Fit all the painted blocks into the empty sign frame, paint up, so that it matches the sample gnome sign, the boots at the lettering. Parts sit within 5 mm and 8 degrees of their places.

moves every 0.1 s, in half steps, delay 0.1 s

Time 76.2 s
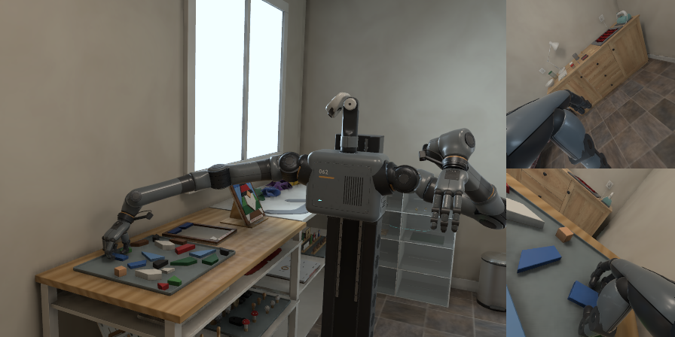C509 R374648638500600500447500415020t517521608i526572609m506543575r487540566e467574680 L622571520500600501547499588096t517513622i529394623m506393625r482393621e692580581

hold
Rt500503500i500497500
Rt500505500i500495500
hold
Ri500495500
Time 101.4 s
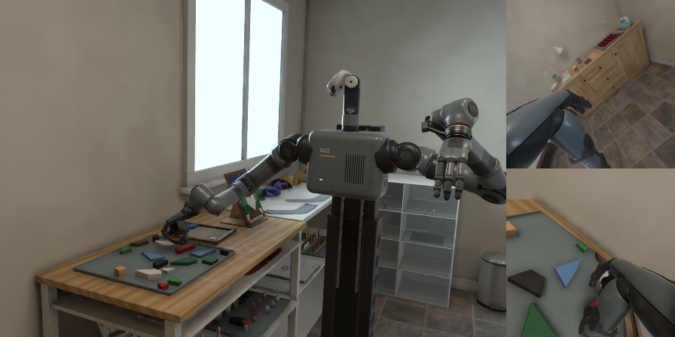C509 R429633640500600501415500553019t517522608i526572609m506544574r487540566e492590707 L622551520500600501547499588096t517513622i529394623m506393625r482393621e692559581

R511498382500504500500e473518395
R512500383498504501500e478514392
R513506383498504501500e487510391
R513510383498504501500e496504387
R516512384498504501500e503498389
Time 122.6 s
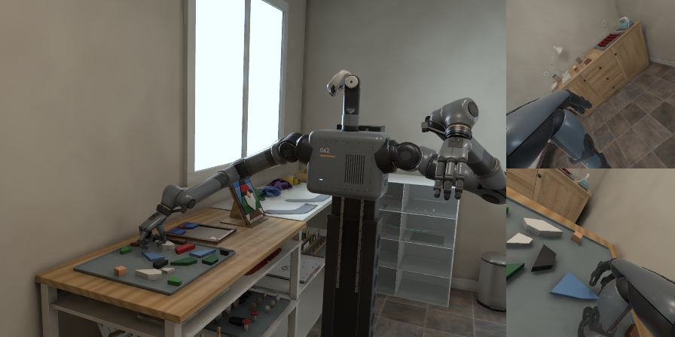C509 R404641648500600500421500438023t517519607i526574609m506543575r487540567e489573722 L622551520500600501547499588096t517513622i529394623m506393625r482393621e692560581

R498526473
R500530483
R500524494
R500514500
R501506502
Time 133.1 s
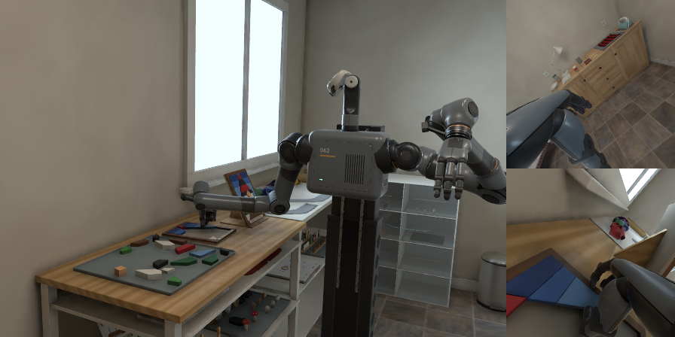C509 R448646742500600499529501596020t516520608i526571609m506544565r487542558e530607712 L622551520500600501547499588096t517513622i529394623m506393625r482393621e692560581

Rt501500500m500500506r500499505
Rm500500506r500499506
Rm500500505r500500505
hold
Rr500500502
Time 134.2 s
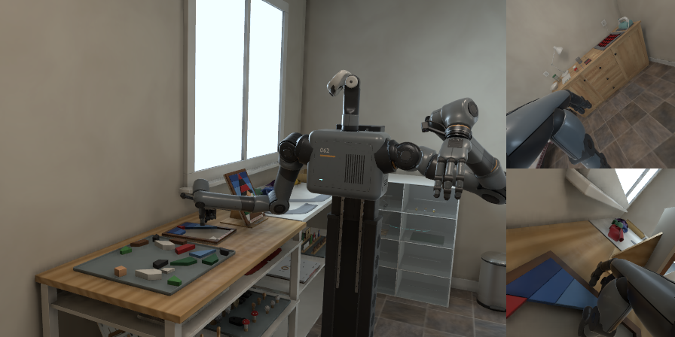C509 R447642741500600501525499597021t517520608i526573609m506543574r487540567e530607713 L622551520500600501547499588096t517513622i529394623m506393625r482393621e692560581

R468478437500448500500e510492520
R464484426500436500500e511490522
R464484420500430500500e510490520
R465484417498430501500e506488521
R466484415498430501500e501486523
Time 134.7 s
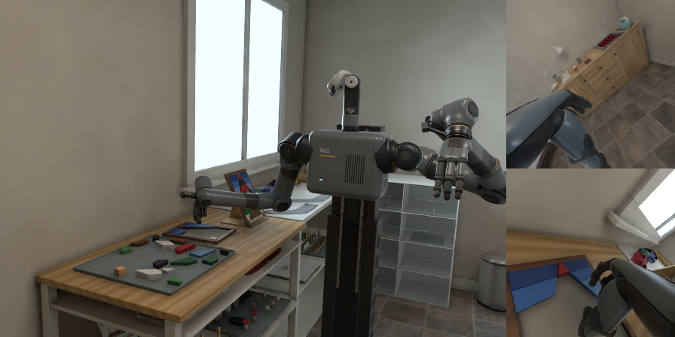C509 R438636722500600501470499596021t517520608i526573609m506543574r487540567e532604719 L622551520500600501547499588096t517513622i529394623m506393625r482393621e692559581

R468488416498430501500e499484524
R470494415500428500500e494484524
R471498412498428501500e489482522
R473498412497428499500
R475498411498428501500
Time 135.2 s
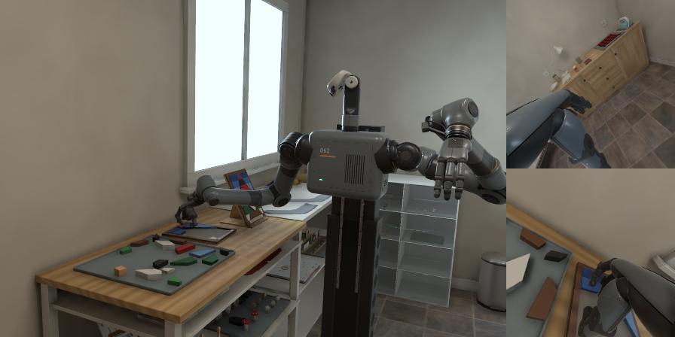C509 R429634699500600501417500556021t517520608i526573609m506543574r487540567e529600725 L622551520500600501547499588096t517513622i529394623m506393625r482393621e692559581

R476498413498430501500
R477498410498432501500
R480498407498430501500e458474513
R482500406497430499500
R483498408497430499500
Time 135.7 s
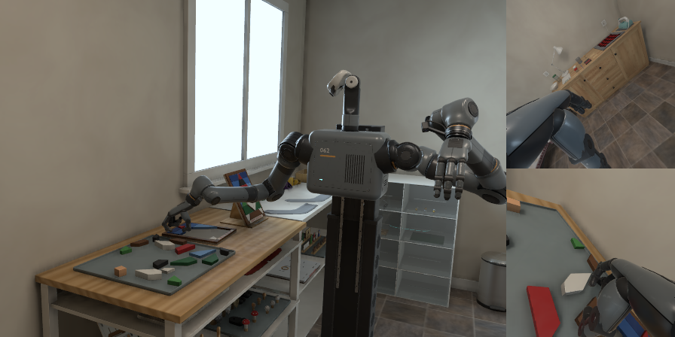C509 R423633674500600502400500493021t517520608i526573609m506543574r487540567e518593728 L622551520500600501547499588096t517513622i529394623m506393625r482393621e692559581

R486498406498432501500
R487500404498432501500
R489502401497432499500
R492506400497432499500
R495510401498434501500
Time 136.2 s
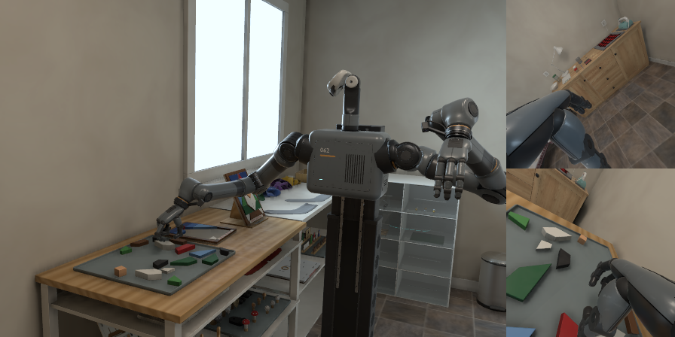C509 R420634647500600501425501434021t517520608i526573609m506543574r487540567e500586723 L622551520500600501547499588096t517513622i529394623m506393625r482393621e692560581

R497512400498434501500
R499510401497438499500
R500506409497444499500
R502504424498452501500
R503506438498462501500
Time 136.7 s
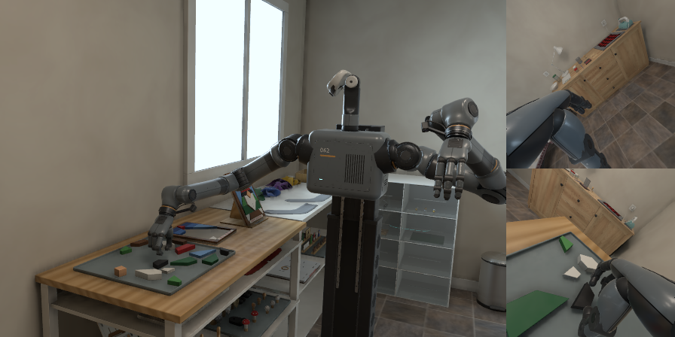C509 R420637621500600501474501403021t517520608i526573609m506543574r487540567e484582706 L622551520500600501547499588096t517513622i529394623m506393625r482393621e692560581

R504508457500474500500
R503508475500486500500
R502506488498494501500
hold
hold
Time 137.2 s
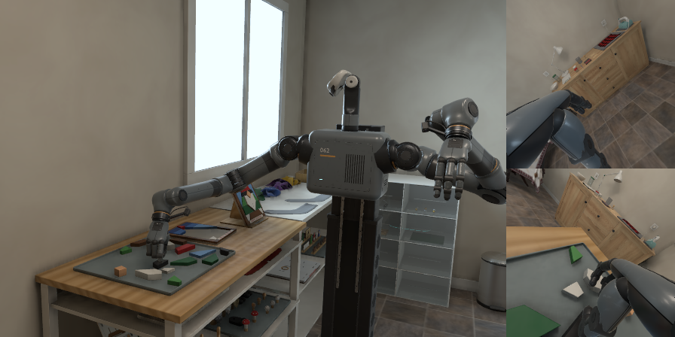C509 R420640612500600500492500400021t517520608i526573609m506543574r487540567e482583699 L622551520500600501547499588096t517513622i529394623m506393625r482393621e692559581

hold
hold
hold
R503504497t500502500i500498500
R510508492499500498500t501504499i500496499m500500498r500500498
R519514484t500501500i500499500m500500501r500500499
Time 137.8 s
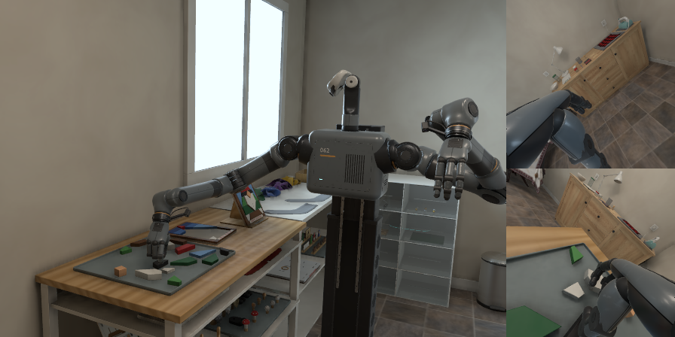C509 R421640611500600500492500400019t517521608i526571609m506543574r487540566e482583699 L622551520500600501547499588096t517513622i529394623m506393625r482393621e692559581

R526520479500498500500r500500501
R521526483t500499500r500500501
R513528488r500500501
R507522495
R502514499
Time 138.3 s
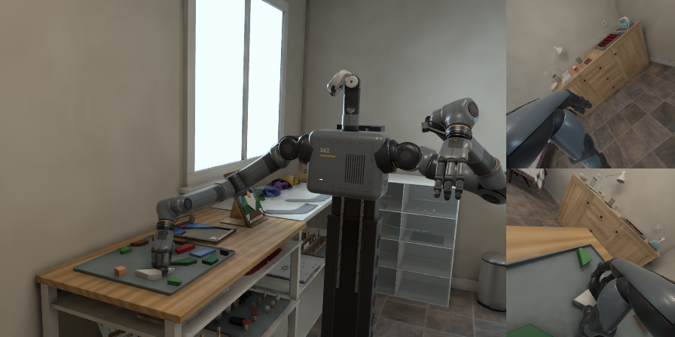C509 R426647607500600500493500400019t517521607i526571609m506543575r487540567e484586697 L622551520500600501547499588096t517513622i529394623m506393625r482393621e692559581

hold
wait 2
R500500500
Rt500503500i500497500
Rt500505500i500495500
hold
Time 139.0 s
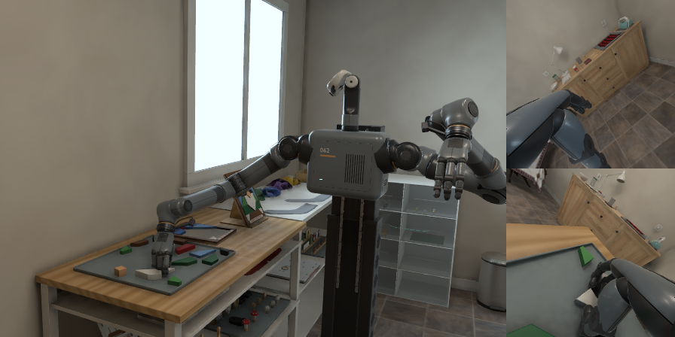C509 R426648608500600500493500400016t517524607i526569609m506543575r487540567e484586697 L622551520500600501547499588096t517513622i529394623m506393625r482393621e692559581

Ri500495500
Rt500499500i500499499m500500499
Rt501501499i500497498m500500497r500500497
hold
Rt501503499i500497499m500500497r500500497
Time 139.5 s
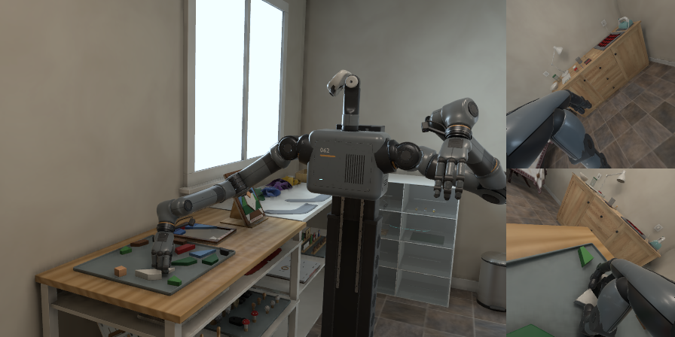C509 R426648608500600500493500400014t518525607i526566608m506543573r487540565e484586697 L622551520500600501547499588096t517513622i529394623m506393625r482393621e692559581

Rt500502500i500498500m500500497r500500497
Rm500500497
Rr500501498
R500500500
R500490500
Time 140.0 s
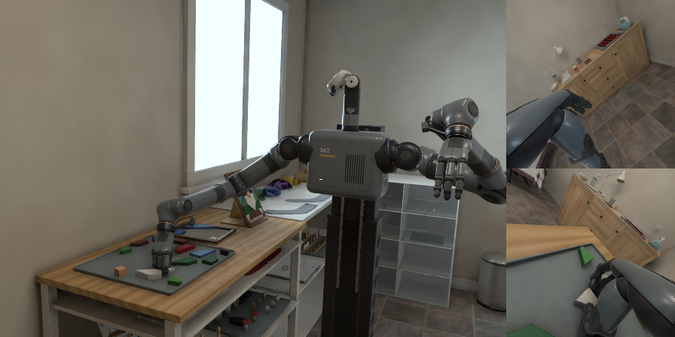C509 R426647608500600500493500400013t518525608i526566609m506543569r487541561e484586697 L622551520500600501547499588096t517513622i529394623m506393625r482393621e692559581

R500476500
R500456504500504500500
R498440516500512500500
R493434542500528500500
R489438569500546500500
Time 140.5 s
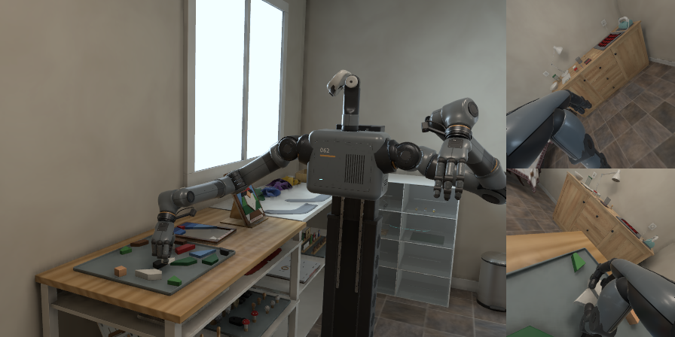C509 R425635612500600500482500402013t517525608i526566609m506543569r487541561e484582704 L622551519500600501547499588096t517513622i529394623m506393625r482393621e692559581

R484442584500558500500
R480446590500562500500t500503499i500497500m500501499
R478450591500564500500i500496499m500501498r500500499
R476456591501564497500t500504499
R474462592502564499500i500495498m500500498r500501498
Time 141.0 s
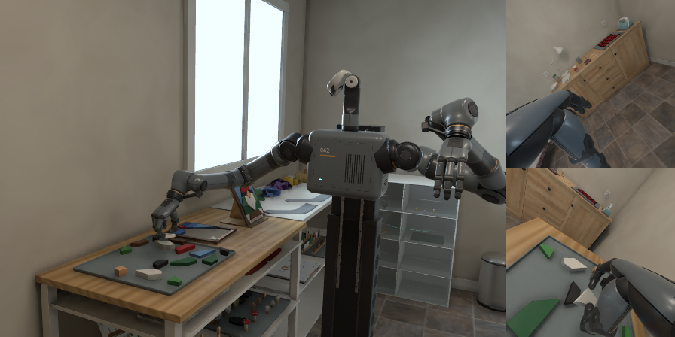C509 R420620636500600500431500428013t517525608i526566609m506544568r487541560e494580722 L622551520500600501547499588096t517513622i529394623m506393625r482393621e692559581

R473470595502564499500m500500498r500501498
R470476598500564500500
R467482600500566500500r500500499
R467490595502566499500
R466498593502568499500
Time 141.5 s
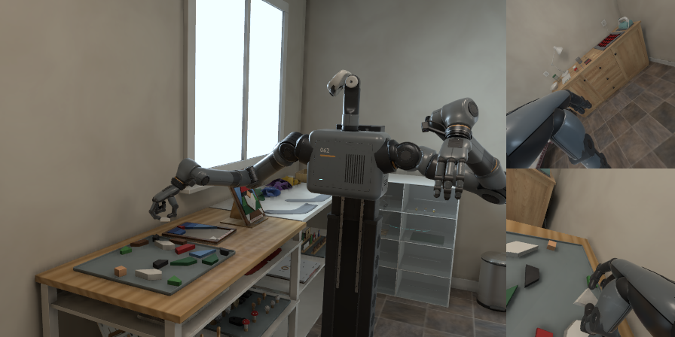C509 R412614663500600499402500481013t516525608i526566609m506544566r487542558e502583727 L622551520500600501547499588096t517513622i529394623m506393625r482393621e692559581

R467512589503570501500
R474532579502570499500
R498558559502564499500
R527578545502558499500
R559568550502554499500t501503499i500497499m500500499
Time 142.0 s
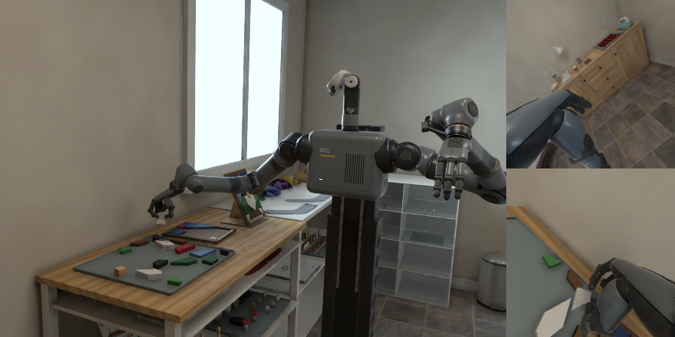C509 R410624682500600499409500541008t517528607i525562608m506544566r487542558e506590723 L622551520500600501547499588096t517513622i529394623m506393625r482393621e692559581

R583548562502552499500t501502500i500498500e567528516
R576526556502540499500t500502501i500497502m500499509r500498508
R539510528t500503501i500497502
Ri500496501r500499507
R497504499t500504500i500495500m500501503
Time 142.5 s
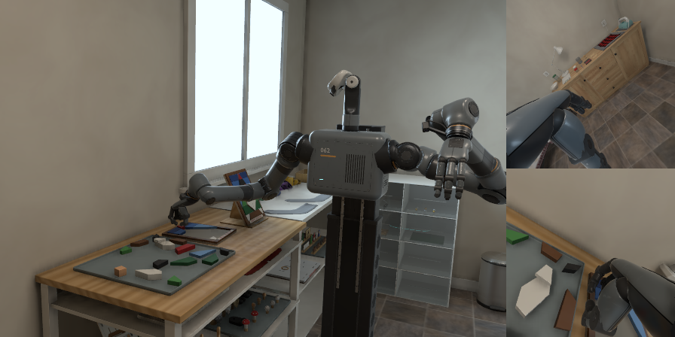C509 R424631692500600500424500565002t518532608i525558609m506543574r487540566e517595726 L623551520500600501547499588096t517513622i529394623m506393625r482393621e692559581

R497500499500500500500t500504500i500495500
Rt500504500i500495500
R503498501t500504500i500496500
R499500498t500497500i501508500
R493498492500502500500t499490501i501515500
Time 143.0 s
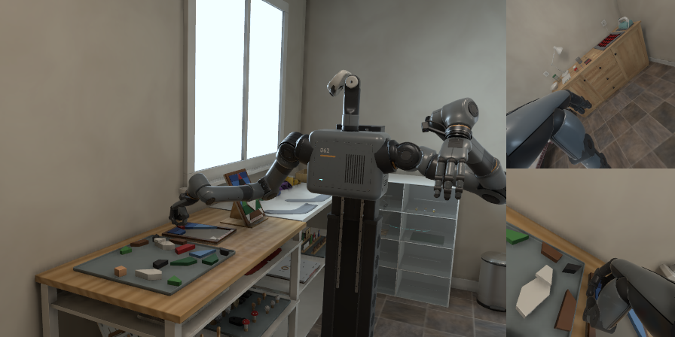C509 R423631692500600500424500565000t518536608i524553609m506544575r487540567e517595726 L622551520500600501547499588096t517513622i529394623m506393625r482393621e692560581

R486494482500506500500t500486500i502517500
R477492470500508500500
R469496461500510500500
R464502452500512500500
R463508450500514500500e448502450
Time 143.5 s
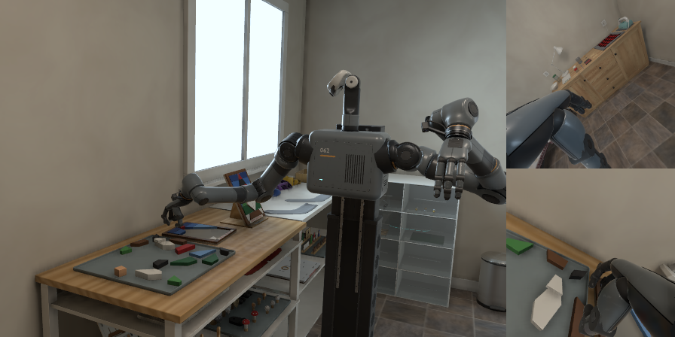C509 R416630683500600500430500571017t517523608i526570609m506544575r487540567e508597717 L622551520500600501547499588096t517513622i529394623m506393625r482393621e692560581

R470514458502510499500
R479518470500506500500
R490514485500504500500
R496508495
R499504498
